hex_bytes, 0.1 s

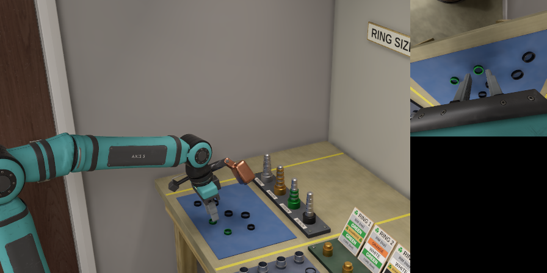R -23 966 1507, 20 98 8, -36 0 93, 32. Camera 999, -2 43 90, 100 4 0

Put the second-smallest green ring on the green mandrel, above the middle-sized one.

8117F9841800800800B49
